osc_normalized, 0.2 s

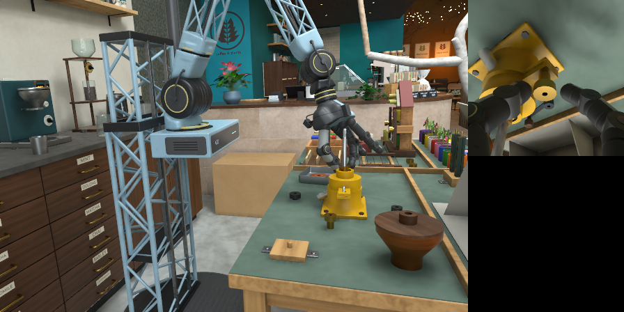R 568 -124 107, 26 -18 -95, 66 75 4, 33, tips 0 -29 175, 30 124 158, 0 27 178, -30 120 161. Camera 544 -1109 349, -28 94 -21, 96 27 -6

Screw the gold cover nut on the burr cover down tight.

[-0.001, 0.000, 0.005, -0.002, 0.004, 0.179, 0.55, 0.000, 0.000, 0.000, 0.000, 0.000, 0.000, 0.000, 0.000, 0.000, 0.000, 0.011, -0.008]
